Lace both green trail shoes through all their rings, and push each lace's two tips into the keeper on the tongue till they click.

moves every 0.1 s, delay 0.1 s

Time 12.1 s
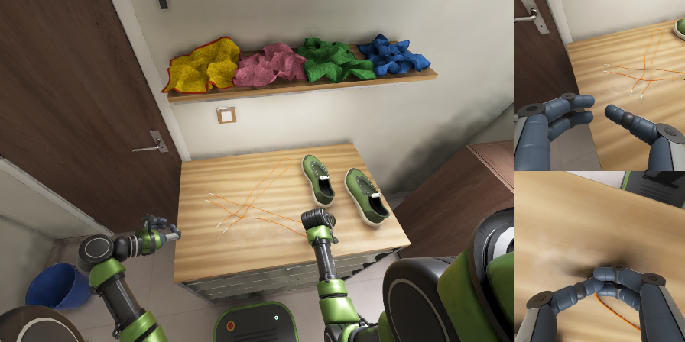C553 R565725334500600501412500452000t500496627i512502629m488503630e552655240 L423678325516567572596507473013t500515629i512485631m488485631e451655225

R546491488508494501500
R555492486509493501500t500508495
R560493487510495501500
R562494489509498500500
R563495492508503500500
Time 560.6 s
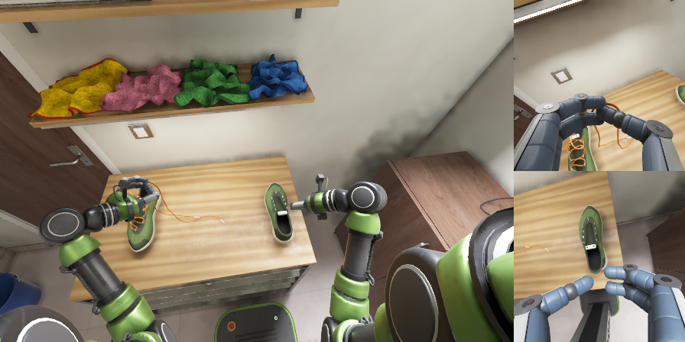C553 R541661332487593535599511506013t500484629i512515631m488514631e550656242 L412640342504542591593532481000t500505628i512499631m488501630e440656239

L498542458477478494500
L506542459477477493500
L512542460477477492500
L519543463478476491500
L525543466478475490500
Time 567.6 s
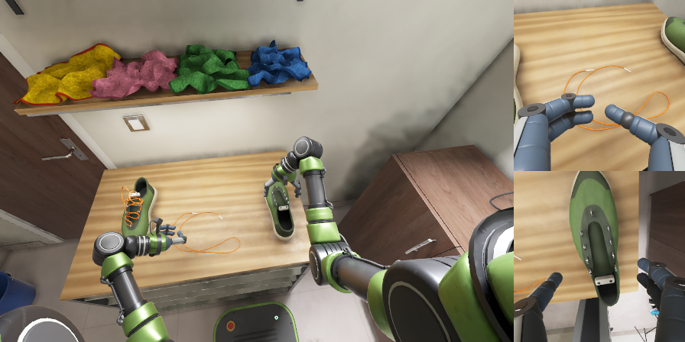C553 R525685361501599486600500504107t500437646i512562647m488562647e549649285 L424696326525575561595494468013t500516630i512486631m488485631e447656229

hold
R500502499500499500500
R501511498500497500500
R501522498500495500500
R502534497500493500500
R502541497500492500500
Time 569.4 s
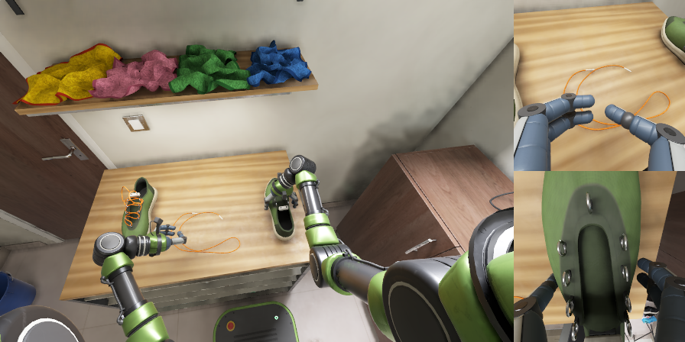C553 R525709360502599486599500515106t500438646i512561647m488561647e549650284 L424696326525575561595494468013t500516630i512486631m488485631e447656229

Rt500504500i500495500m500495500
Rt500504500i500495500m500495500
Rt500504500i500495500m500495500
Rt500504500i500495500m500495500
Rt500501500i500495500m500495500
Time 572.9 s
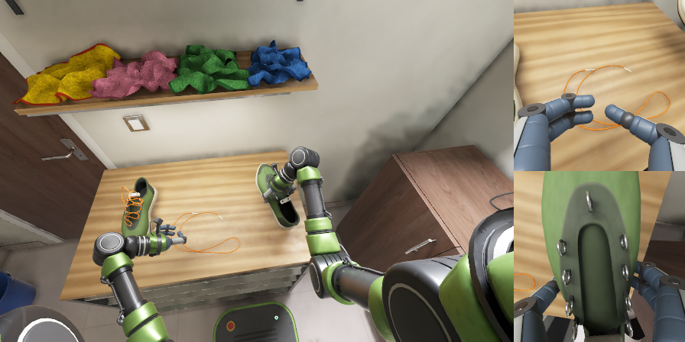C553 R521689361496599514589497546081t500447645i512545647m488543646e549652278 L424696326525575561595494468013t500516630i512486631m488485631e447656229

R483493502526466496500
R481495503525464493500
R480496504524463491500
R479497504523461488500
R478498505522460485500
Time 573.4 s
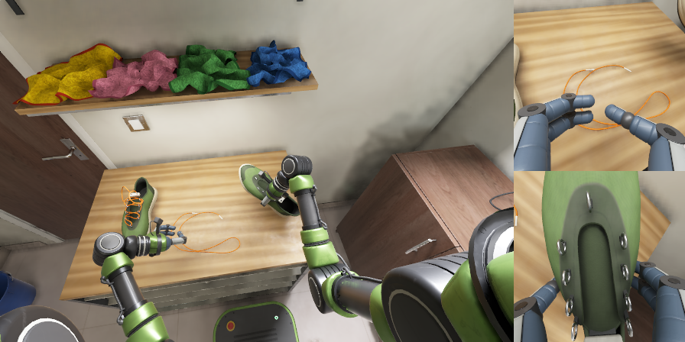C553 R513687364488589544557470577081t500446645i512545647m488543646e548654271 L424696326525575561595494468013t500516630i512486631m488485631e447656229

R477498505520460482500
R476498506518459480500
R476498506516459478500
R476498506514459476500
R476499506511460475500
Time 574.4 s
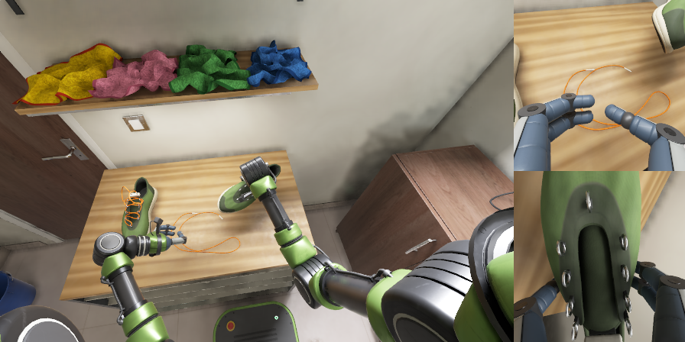C553 R494687370476581554437445554081t500446645i512545647m488543646e538651276 L424696326525575561595494468013t500516630i512486631m488485631e447656229

R479501507493465472500
R481502507490467474500
R482504506488469476500
R483507506487470478500
R485514505488471481500
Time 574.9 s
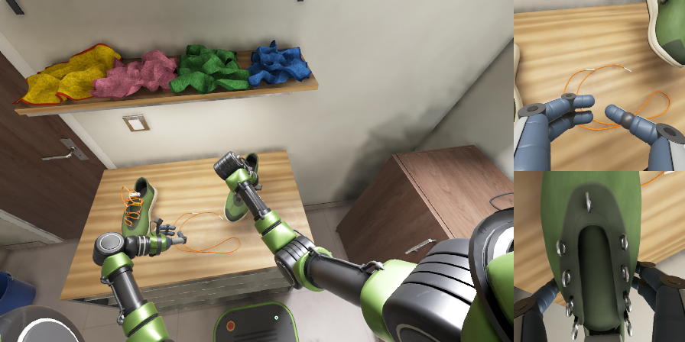C553 R485689373487592536404480517081t500446645i512545647m488543646e526645287 L424696326525575561595494468013t500516630i512486631m488485631e447656229

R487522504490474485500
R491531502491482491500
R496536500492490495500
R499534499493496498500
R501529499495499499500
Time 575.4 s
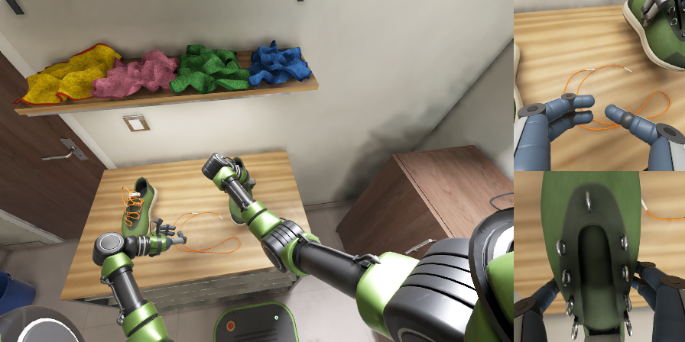C553 R481699375497598519401500486081t500447645i512545647m488543646e518638294 L425696326525575561595494468013t500516630i512486631m488485631e448656229

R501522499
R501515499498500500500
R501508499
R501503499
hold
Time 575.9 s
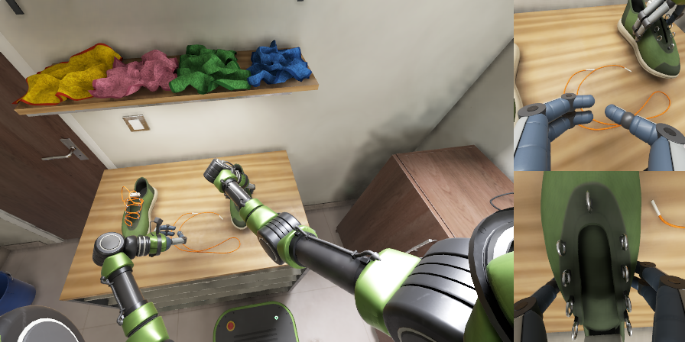C553 R480709375498599514401500485079t500447645i512545647m488543646e516635298 L425696325525575561595494468013t500516630i512486631m488485631e448656229

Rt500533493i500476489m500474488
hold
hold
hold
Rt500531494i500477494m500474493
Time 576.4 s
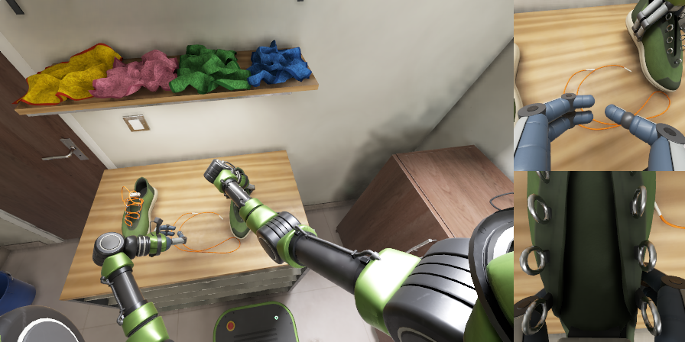C553 R480709375498599514401500485067t500455645i512539643m488540641e516635298 L425696326525575561595494468013t500516630i512486631m488485631e448656229

R502498499
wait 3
R501499499t500524496i500482496m500480496
Rt500508499i500494499m500493499
R501499499t500499500i500501501m500501501
Rt500498501i500502504m500502504
Rt500497501i500503504m500502506
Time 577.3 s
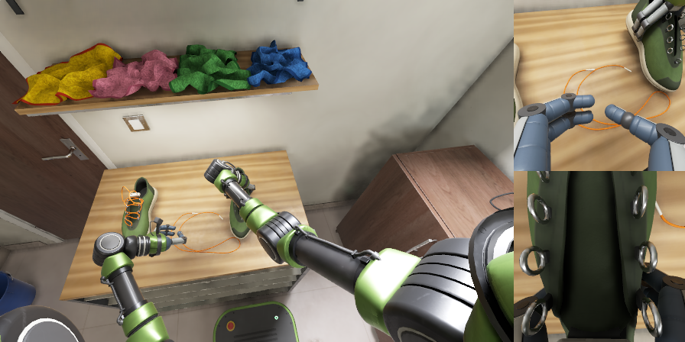C553 R481709375498599514401500485070t500454645i512540643m488542641e516635298 L425696326525575561595494468013t500516630i512486631m488485631e448656229

Rt500496500i500503502m500503504
Rt500489500i500512501m500513502
Rt500482499i500520499m500519500
Rt500486500m500514500
Rt500495500i500508499
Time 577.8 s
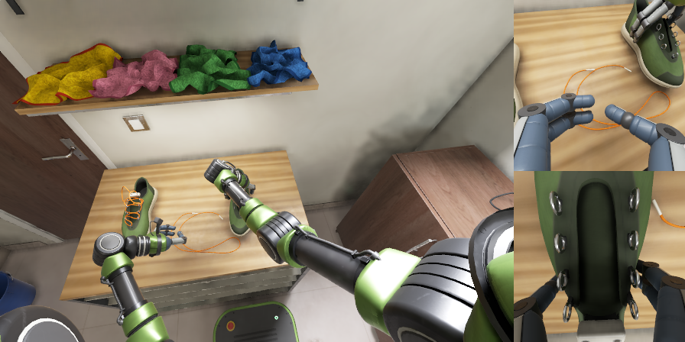C553 R481709375498599514401500485097t500441645i512555647m488556647e516635298 L425696326525575561595494468013t500516630i512486631m488485631e448656229

Rt500501500i500501500m500501500
hold
Ri500499500
Rt500501500
R501498499
R501491499
R501483499
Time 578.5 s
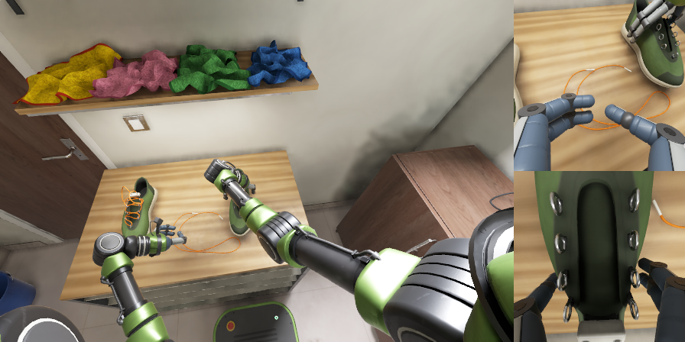C553 R481709375498599513401500485108t500437645i512562646m488562647e516635298 L425696326525575561595494468013t500516630i512486631m488485631e448656229

R501475499
R502469499
R502464499
R502460499
R501462499
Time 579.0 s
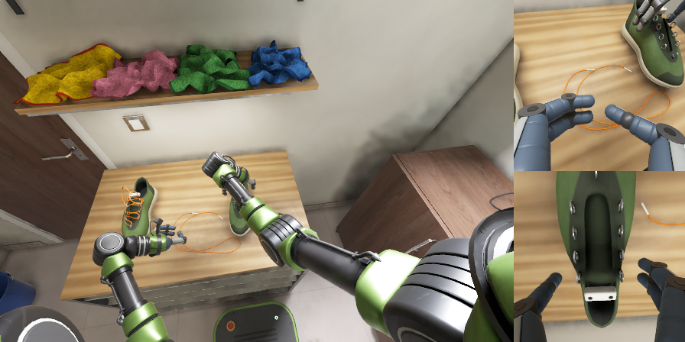C553 R481698375498599514401500485108t500437645i512562646m488562647e517636297 L425696326525575561595494468013t500516630i512486631m488485631e448656229

R501467499
R501478499
hold
hold
hold
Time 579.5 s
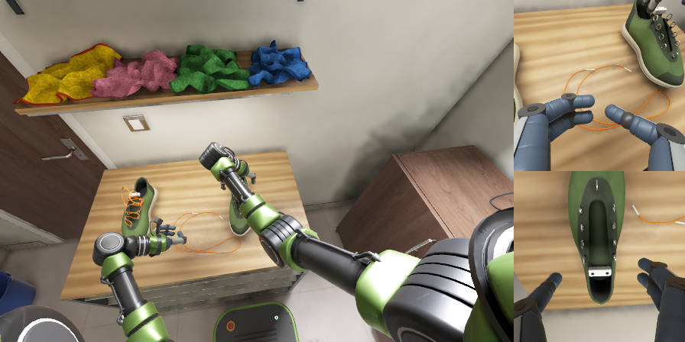C553 R481688375498599514401500485108t500437645i512562646m488562647e517636296 L425696326525575561595494468013t500516630i512486631m488485631e448656229

hold
R510499500503506503500t500505500i500495500m500496500 L507502507499504506500
R519499500505513507500t500513500i500488500m500488500 L513506516498508513500
R532499501508520513500t500513500i500487500m500488500 L523512529496516522500
R539499502511525518500t500512500i500488500m500488500 L531517541494522530500
R546498502511528521500t500512494i500488495m500488496 L539522551491529536500
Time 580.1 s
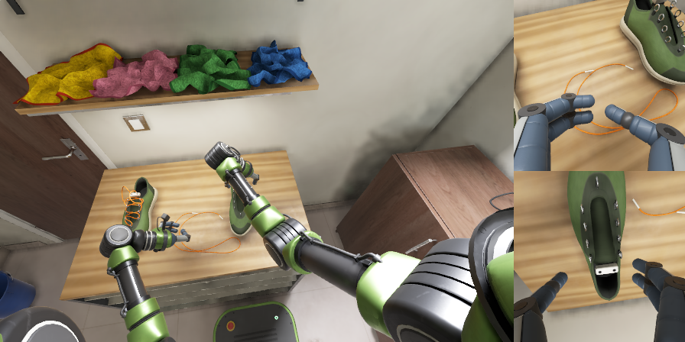C553 R485688376493598519400494496088t500447645i512552646m488553647e522639294 L428698330521579558592504461013t500516630i512486631m488485631e446656231

R547498502510530523500t500512490i500488491m500488492 L544525558488534539500
R547499501507530524500t500513485i500486485m500487485 L545525559486535538500
R544500500505530525500t500512489i500488489m500488488 L542522556485533534500
R539502496502530525500t500511493i500489493m500489492 L535517545487528527500
R533503492499530525500t500510498i500490498m500490497 L527511533489521520500
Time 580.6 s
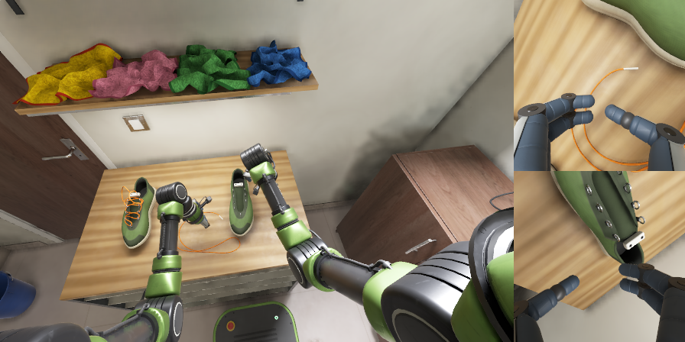C553 R502687377475589537413462533048t500467631i512531633m488532633e537648285 L443709352499592539556533424013t500516630i512486631m488485631e441653257

R526505487497530526500t500512499i500487499m500489499 L516506518493513512500
R521506483494529526500t500511500i500489500m500488500 L508502508
R515507480492529526500t500505498i500496499m500496499
R511509479489528526500t500502500i500498500m500498500
R507511477486527526500t500503499i500497499m500497499
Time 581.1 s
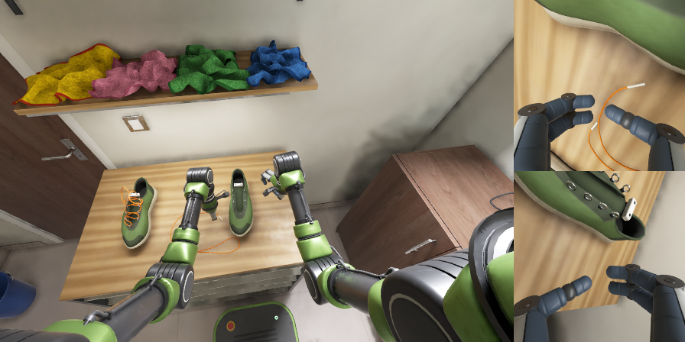C553 R513690372462580547453439564018t500482629i512517631m488518630e546652275 L449712360488594531533533412013t500516630i512486631m488485631e445648272

R504512475484527526500t500509496i500492497m500492497
R501512474481526526500t500501500i500499500m500499500
R500512472480526525500t500505498i500496499m500496499
R499512471479525525500t500497503i500502502m500501502
R498513471480525524500
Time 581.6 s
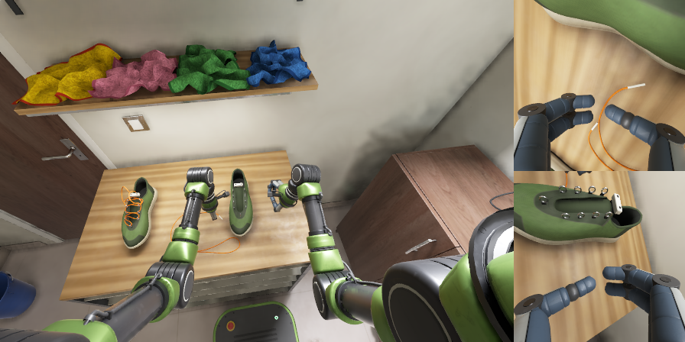C553 R514694363452575546503449586009t500487627i512513629m488514629e550655267 L449712360488595531533533412013t500516630i512486631m488485631e445648272

R498513471481525525500
R498513471482525525500t500498501
R498513471483525526500i500501500m500501500
R498513471484525526500
R499513471485524526500
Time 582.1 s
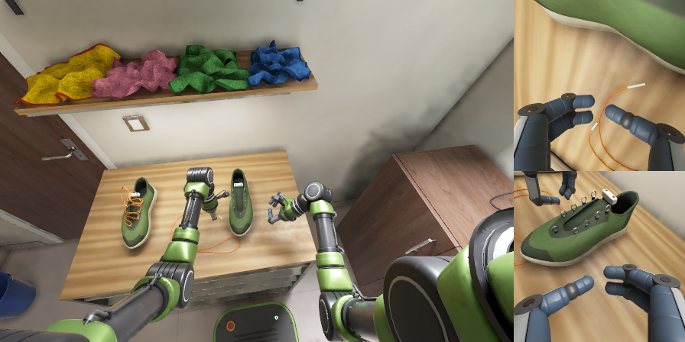C553 R513700352443569546547481586012t500485629i512514631m488514631e552656255 L449712360489595531534533412013t500516630i512486631m488485631e445648272

R499513471485524527500
R498513472485523527500
R498514472485521527500
R499512476486518524500
R499510480488515521500
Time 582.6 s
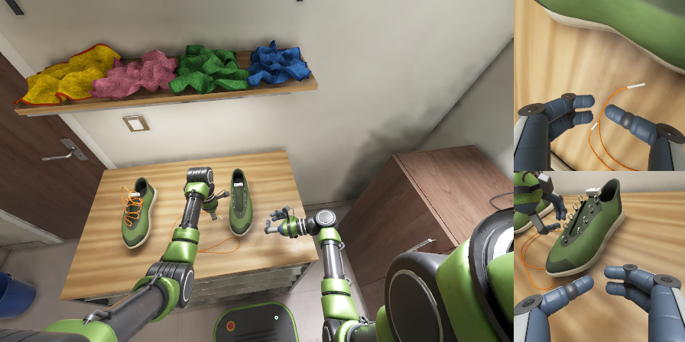C553 R512705341436557552572522566013t500484629i512514631m488515630e551655240 L449712360489594531534533412013t500516630i512486631m488485631e445648273

R499506487
R500503492497505507500
hold
hold
hold
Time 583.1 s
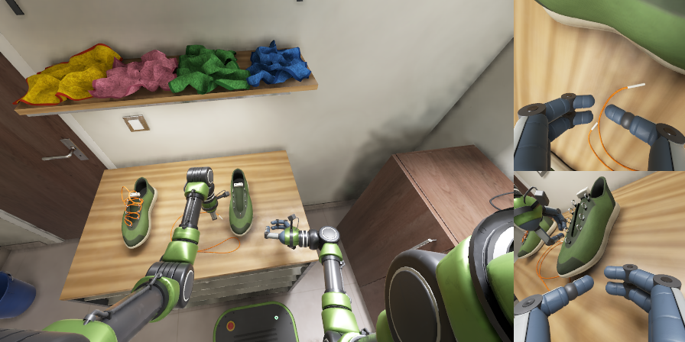C553 R512708336433550555574542553013t500484629i512514631m488515630e549655235 L449712361489595531534533412013t500516630i512486631m488485631e445648273

hold
hold
R499499499 L500499498
R498499499
hold
L500499498
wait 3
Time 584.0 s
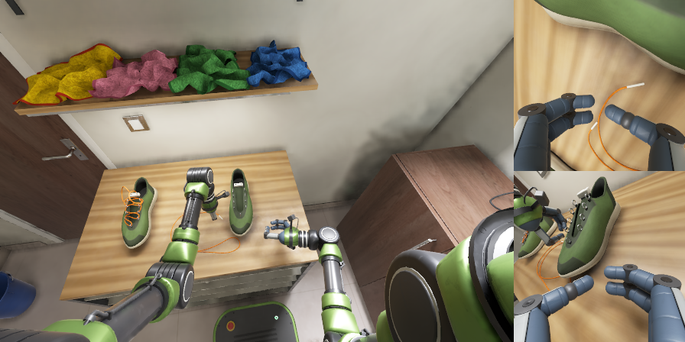C553 R512708336433550555574542553013t500484629i512514631m488515630e549655235 L449712360489594531534533412013t500516630i512486631m488485631e445648273

R500500499 L502504497496497497500t500499500
L504508495492492495500t500497498i500502499m500502499
L506513493487488492500t500498500i500502500m500503500
L507515492485485491500t500497499i500503499m500503499
L508516492483484491500t500494497i500505498m500505498
L508516492484484491500t500500501i500501500m500501500
